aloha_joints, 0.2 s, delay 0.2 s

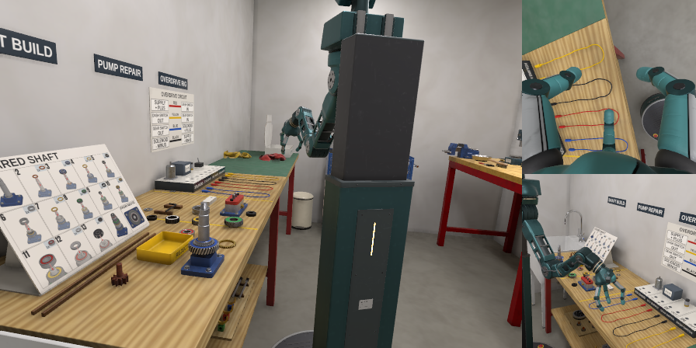R joints 3 37 92 16 -68 157, 690 2 200, 40 0 -92, -86 -34 -37, 90, tips 0 -53 153, 46 26 152, -46 27 152. Torso joints 717. Base. Camera -941 518 381, 96 -22 -19, -21 -98 4
[0.048, 0.639, 1.610, 0.287, -1.192, 2.736, 0.61, 0.000, -0.053, 0.153, 0.046, 0.026, 0.152, -0.046, 0.027, 0.152, 0.717, 0.000, 0.000, 0.000]

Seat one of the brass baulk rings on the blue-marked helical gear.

[0.047, 0.638, 1.613, 0.286, -1.193, 2.737, 0.61, 0.000, -0.053, 0.153, 0.047, 0.027, 0.152, -0.047, 0.026, 0.152, 0.717, 0.019, 0.002, 0.242]
